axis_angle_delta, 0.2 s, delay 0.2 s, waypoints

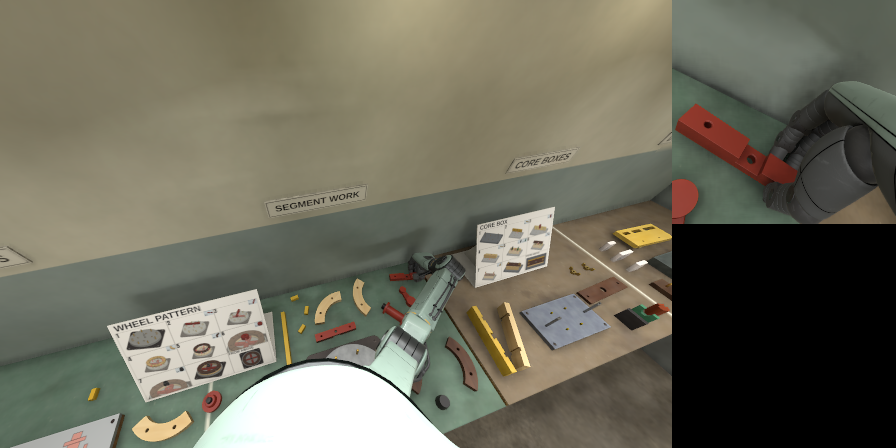R 588 -435 23, -1 0 -100, 100 -9 -1, 20, tips 20 37 148, 31 76 150, 8 76 149, -14 49 76. Base. Head -9 45. Camera 111 -13 876, 70 -11 -71, -15 -99 0

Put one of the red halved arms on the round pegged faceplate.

position: 0.0 0.1 2.3; rotation: 0.06 -0.99 -0.13 0.1; gripper: 0.6; thumb: 0.1 1.6 -0.5; index: -0.2 -1.0 -0.2; middle: 0.0 -0.9 -0.3; ring: 0.0 0.0 -0.2
base: 0.0 0.0 0.0
